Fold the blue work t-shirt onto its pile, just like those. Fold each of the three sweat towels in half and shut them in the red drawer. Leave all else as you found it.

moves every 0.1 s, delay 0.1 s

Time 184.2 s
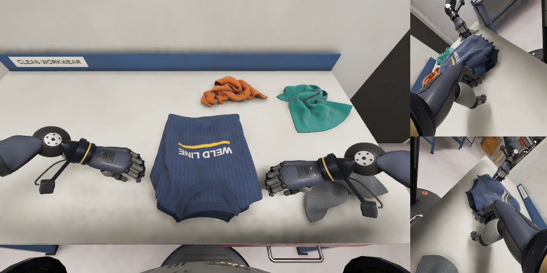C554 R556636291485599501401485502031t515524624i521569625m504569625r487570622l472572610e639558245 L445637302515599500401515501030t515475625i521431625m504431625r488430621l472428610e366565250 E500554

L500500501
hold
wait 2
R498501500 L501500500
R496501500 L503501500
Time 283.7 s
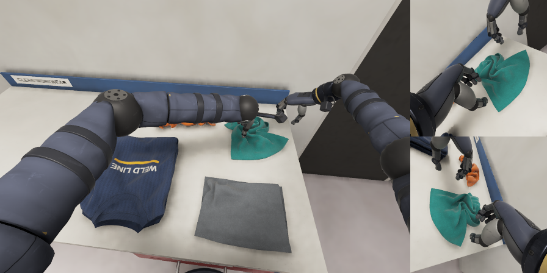C549 R584632383496600503420495559041t515519624i521575625m504575625r487576622l472577609e598575293 L539632368502600505474505404044t515483624i521424625m504424625r488423622l472421609e457566316 E506549

R500511500e500510500 L500511499e501509500
R500519500e499517501 L500518500e501517500
R500524500e498520501 L500524500e501521500
R500522500e499519501 L500522500e501520500
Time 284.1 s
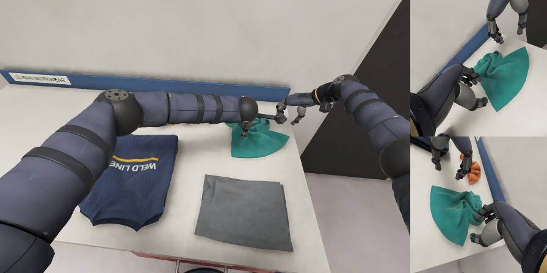C549 R584633383496600503420495559041t515519624i521575625m504575625r487576622l472577609e598575293 L539633368502600505474505404044t515483624i521424625m504424625r488423622l472421609e458566316 E506549

R500519500e500518500 L500519500e500519500
R500518500e500519500 L500518500e500519500
R500519499e500521500 L500519500e500520500
R499518500e500519500 L500518500e500519500
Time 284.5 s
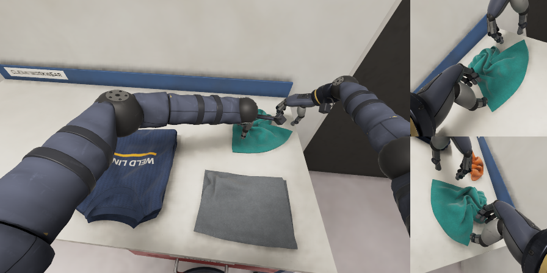C549 R584634383496600503420495559041t515519624i521575625m504575625r487576622l472577609e598575293 L539634368502600505474505404044t515483624i521424625m504424625r488423622l472421609e458566316 E506549

R499518500e500518500 L500518500e500518500
R500517500e500517500 L499517500e500517500
R500513499e502516500 L499513499e499515501
Re503510499 Le498509501
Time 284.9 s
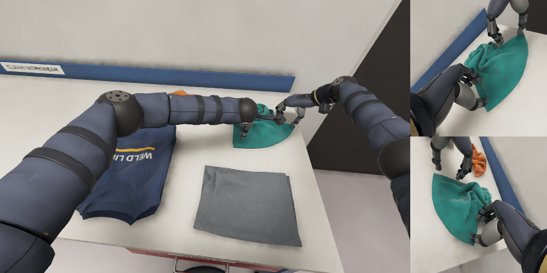C549 R584633383496600503420495559041t515519624i521575625m504575625r487576622l472577609e598575293 L539633368502600505474505404044t515483624i521424625m504424625r488423622l472421609e458566316 E506549

R500500500 L500500500
hold
hold
hold
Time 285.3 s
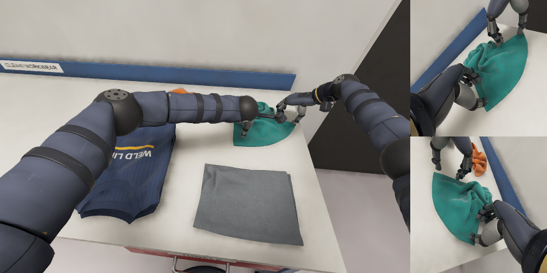C549 R584632383496600503420495559041t515519624i521575625m504575625r487576622l472577609e598575293 L539632368502600505474505404044t515483624i521424625m504424625r488423622l472421609e457565316 E506549

R499502500 L500502501
R498504500 L500504501
R496505501 L501506502
R495507501 L501507502
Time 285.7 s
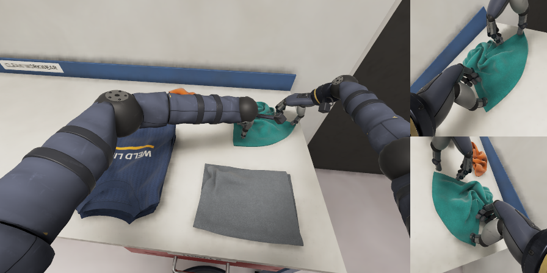C549 R583633383496600503420495559041t515519624i521575625m504575625r487576622l472577609e598575293 L539633369502600505474505404044t515483624i521424625m504424625r488423622l472421609e458566316 E506549

R496509501 L501509501500501501500
R498510500 L500510501
R499510500 L500510500
R499510500 L500510500
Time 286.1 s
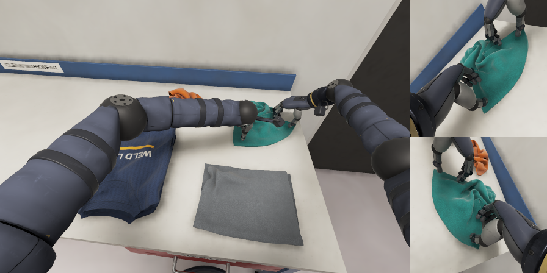C549 R582638383496600503420495559041t515519624i521575625m504575625r487576622l472577609e595577294 L539638369501600505473505404044t515483624i521424625m504424625r488423622l472421609e459569315 E506549

R499510500 L500510500
R500509500 L500510500
R500507500 L500507500
R500505500 L500504500
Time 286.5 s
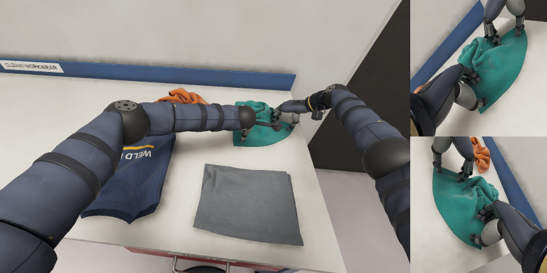C549 R582642383496600503420495559041t515519624i521575625m504575625r487576622l472577609e592578295 L539642369501600505473505404044t515483624i521424625m504424625r488423622l472421609e460571315 E506549

hold
hold
hold
hold
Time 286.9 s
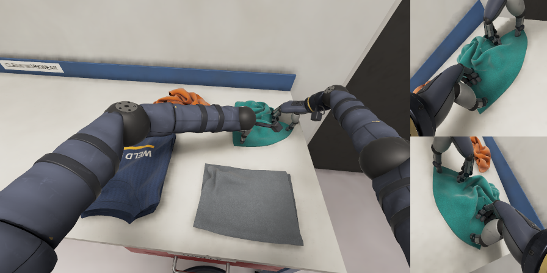C549 R582642384496600503420495559040t515519624i521575625m504575625r487576622l472577609e591578295 L540642369501600505473505404044t515482624i521424625m504424625r488423622l472421609e460572315 E506549

L500501500
hold
R500502500t500499500 L500502500
L500503500
R500503500
L500503500
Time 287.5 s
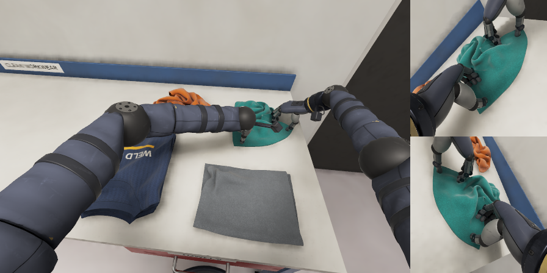C549 R582642384496600503420495559040t515519624i521575625m504575625r487576622l472577609e591578296 L540642370501600505473505404043t515482624i521424625m504424625r488423622l472421609e460572315 E506549

R500503500 L500504501
R500504500 L500504501
Rt500503500i500498500m500499500r500493500l500494500 Lt500497500i500502500m500501500r500506500l500506500
Rt501512498i500494499m500496499 L500505500t501488498i500506499m500503499
Rt502520496i500489498m500494499 Lt501479496i500510499m500505499
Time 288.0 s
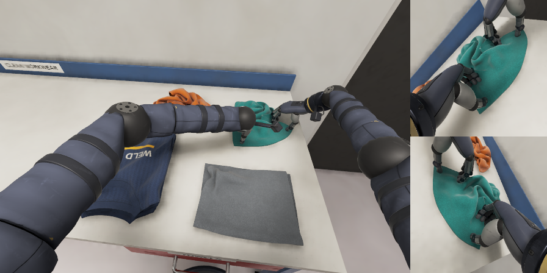C549 R582642384496600503420495559039t515520624i521574625m504574625r487572622l472574609e591578296 L540643370501600504473504404043t515482624i521425625m504425625r488426622l472424609e461572315 E506549

Rt502521495i500489498m500494499r500497500l500497500 Lt502478495i500511498m500506499r500503500l500503500
R500503501t501514496i500491498m500494499r500497500l500496500 L500504501t502483496i500509498m500506499r500503500l500504500
R500503500t500503500i500496500r500495500l500495500 Lt501495499i500505499m500505500r500505500l500505500
Rt499496502i500500501l500495500 L500503500t499503502i500501501r500505500l500505500
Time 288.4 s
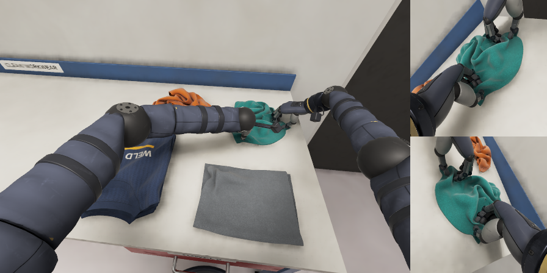C549 R582643384496600503420495559010t516540620i521563623m504568624r487568622l472570609e590578296 L540643370501600505473505404012t517460620i521436623m504431624r488430622l472428609e461572314 E506549

Rt499493503m500499501r500496500l500496500 L500504500t499507503r500505500l500504500
R501503500499500500500t499493502i500502501r500497500l500497500 L500504499500500500500t499507503i500499501m500501501r500504500l500504500
R501504500t500494502r500497500l500497500 L500505499t499507503r500503500
Rt500495502i500502501 Lt499507502m500501501r500502500l500503500
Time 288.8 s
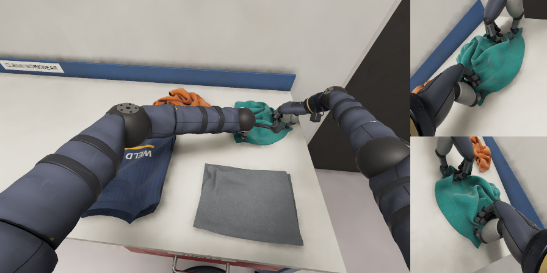C549 R582643384496600503420495559012t516536622i521562624m504565624r487562622l472564609e589578297 L540643370501600505473505404012t516462621i521437624m504433624r488436622l472434609e461573315 E506549

R501505500t500495502 Lr500502500
Ri500502501l501500500 L500506500i500498501r500501500
Rt500493502i500504501m500502501r500503500l500504500 Lt500508502i500497501m500499500r500497500l500497500
R501505500t500491502i500505501m500503501r500507500l500507500 Lt500511502i500495501m500497500r500492500l500492500
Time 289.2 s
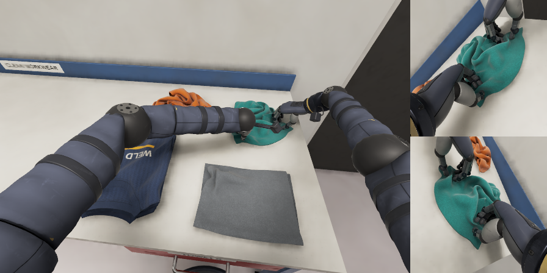C549 R582643384496600503420495559014t515535623i521563625m504565624r487561622l472562609e588578298 L540643370501600506473506404014t516464622i521436624m504434625r488439622l472437609e461573315 E506549

Rt500490502i500506501m500504501r500508500l500508500 Lt499512502i500494500m500496500r500491500l501491500
Rt500490501i500505500 Lt499513503i500494501m500496501
R502505500t499490501i500504500m500503500 Lt500513503m500496501
Rt499490501i500503500m500503500 Lt500513503i500497501l500499500
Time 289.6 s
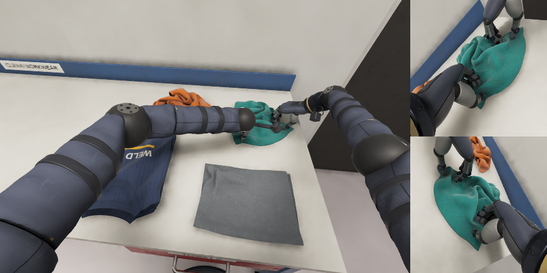C549 R582643384496600503420495559023t515530623i521568625m504568625r487569622l472571609e588577298 L540643370501600505473506404024t515469623i521430625m504431625r488430622l473428609e461572315 E506549

Rt499490501i501503500 Lt500513502
Rt500499501i501500500m500500501r500495500l500495500 L499507499t500507501i500502500m500502500r500502500l500502500
Rt501510498i500495499m500497499 Li500503500m500503500
Rt502518496i499490498m500494499 L500506500t501500500i500503499m500501499r500506500l500506500
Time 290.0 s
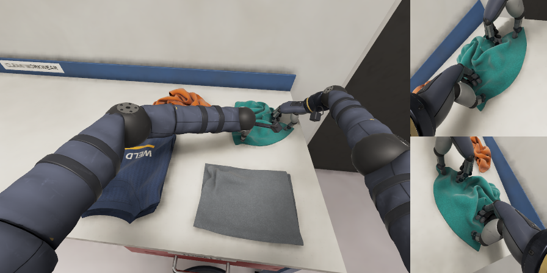C549 R582643384496600503420495559028t515527623i522570625m504570625r487567622l472569609e588577298 L540643370501600505473505404028t515473624i521430626m504430625r488430622l473428609e461572315 E506549

R501504500t502521494i499489497m500494498 L500506500t501494499i500505499m500501499
Rm500495499l500499500 Lt502487497i500507498m500502499
R501504500i500494499m500496499r500498500l500498500 Lt503480494i500510497m500505499
Rt500504499i500495500m500497500r500497500l500497500 Lt502483495i500509498
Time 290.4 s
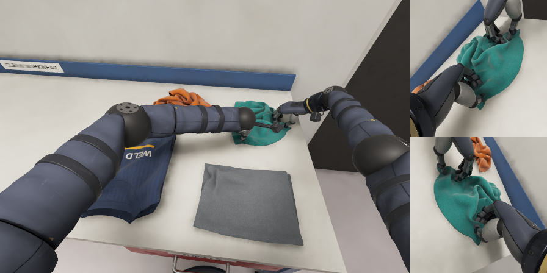C549 R582643384496600503420495559004t517543620i521561623m504563623r487564622l472566609e588578297 L540643370501600505473505404016t515464622i521436624m504432624r488435622l473433609e461572315 E506549

Rt500501500i500497500m500499500 Lt501491497m500504499r500501500l500502500
Rt499499501i500498500m500499501r500497500l500497500 Lt500497499i500504499m500502500r500502500
Rt499497502i500500501 L500504500t500501501i500502500m500501501r500503500l500503500
R501505500t499495502i500501501m500500501 L500505500t499504502i500501500m500500501
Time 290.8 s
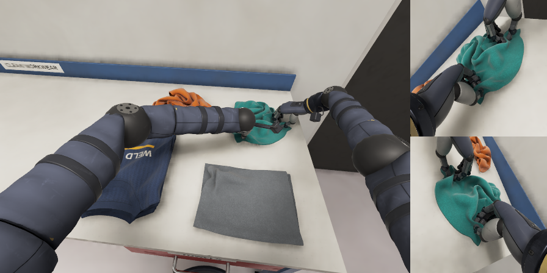C549 R582643384496600503420495559005t516541621i521560624m504562624r487561622l472562609e588578297 L540643370501600505473505404006t517458620i521439624m504436624r488437622l473435609e461573315 E506549

Rt499495502r500498500l500498500 Lt499505503i500500501r500502500
R501505499t499495502 Lt499505502r500502500l500502500
Rt499495502 L500506500t499505502i500499501
Ri500502501 Lt499505502
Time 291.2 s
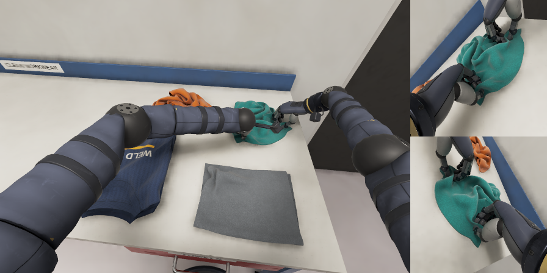C549 R582643384496600503420494559008t516539622i521560624m504562624r487558622l472560609e589578297 L540643370501600506473506404008t516460622i521439625m504436624r488440622l473438609e461573315 E506549

R501505500t500494502m500501501r500502500l500502500 Lt499507502m500500501r500499500l500498500
Rt500493502m500500501r500504500l500504500 Lt499506502m500499501r499500500l500499500
Rt499492502 L500506500t500501500i500502499m500501500r500501500l500501500
Rt499492502i501501501 Lt500495499i500504499
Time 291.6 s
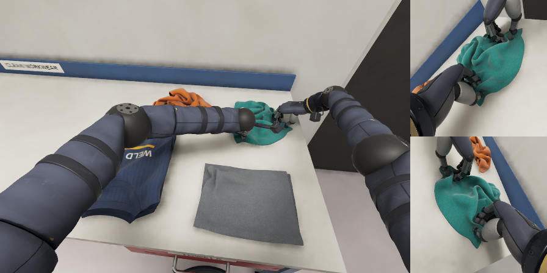C549 R582643384496600503420495559010t515537623i521561625m504561625r487562622l472563609e588578298 L540643370501600506473506404009t516461622i521439625m504436625r487440622l472437609e461573315 E506549

Rt499491502 Lm500502500
Rt500498501r500495500l500495500 L500505500t501490497i500506498m500503499
R502505499t501508498i500496498m500498499r500494500 Lt501486494i499510497m500505498r500501500l500501500
Rt502515495i499492497m500496498
Rl501498500 L500506500t501488495m500504499
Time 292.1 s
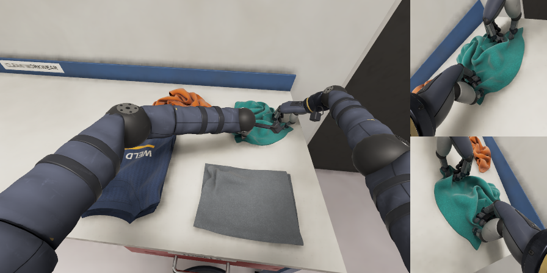C549 R582643384496600503420495559010t515536624i521560625m504561625r487559622l472560609e589578297 L540643370501600505473506404005t516458622i521440624m504437624r488441622l472439609e461573315 E506549

Rt502515494i499492497m500496499 Lt501487495
Rt502515494 Li500510497r500501500
R500505501 Ll500501500
Rt502516494i500491498m501496499l500499500 Lt501486494i500511497m501504499
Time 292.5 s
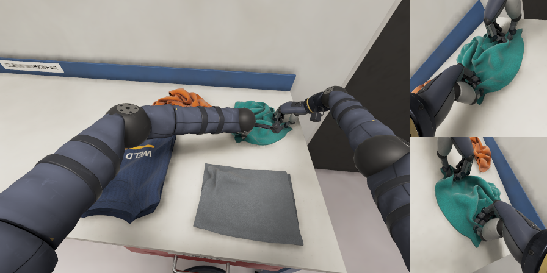C549 R582643384496600503420495559003t515541622i521558624m504559624r487557622l473558609e588578297 L540643370501600506473506404004t516457622i521440625m504438624r488442622l472440609e461573315 E506549

Rr500499499 Lr500501500
Ri500491497m500495499
Rt502517493i499490497r500498500l500499500 Lt501486494m500504499l500501500
Ri499490496m500494498 Lr500501500
R501505500l500499500 L500506500i499511496
Rr500499500l500499500 Lt501485494m500505498
hold
R501504500
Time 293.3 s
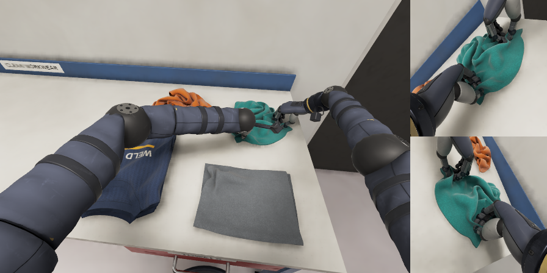C549 R582643384496600503420495559002t515541623i521558625m504558624r487555622l472556609e588578298 L540643370501600506473506404003t516457622i520440625m504439624r488443622l472442609e461573315 E506549

hold
hold
R501502500e507504496 L499503500
R501499500 L499500500
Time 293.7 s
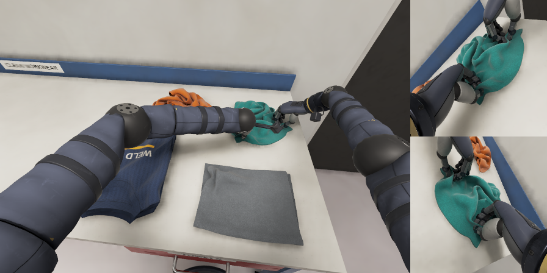C549 R582643384496600503420495559003t515541623i521558625m504558624r487555622l472556609e590578297 L540643370501600506473506404003t516457622i520440625m504439624r488444622l472442609e461573315 E506549

R501493499 L500494501i500512496
R500487498 L499488501
R499484498500501500500 L499484500
R499483497500503500500 L499483499l500501500
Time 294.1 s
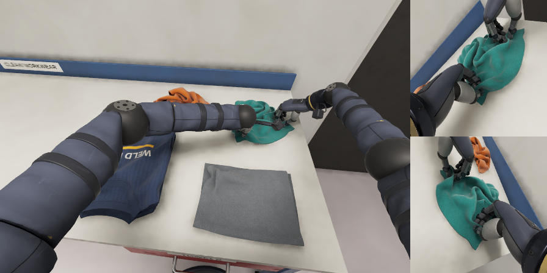C549 R582638383496600503420495559002t515541623i521558625m504558625r487555622l472556609e596577293 L539639370501600505473505404003t516457622i521440625m504439624r488444622l472442609e459570315 E506549

R501483496500506500500 L499483499500501500500r500501500
R502484495500508500500 L498483500500502500500
R502484493500509500500 L496483500499502500500
R502484491500509501500 L495484500
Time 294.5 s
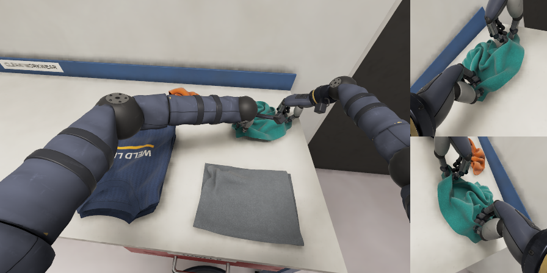C549 R582631381497600503426496567002t515541623i521558625m504558625r487555622l472556609e606576287 L539631370501600505472505404003t516457622i521440625m504440624r488444622l472443609e456566316 E506549

R502486490500509501500 L494485500500502500500e493489503
R502488491500508500500 L494487499e491490502
R502490493500506500500 L495491500e493493501
R502493495500504500500 L497494500499501500500
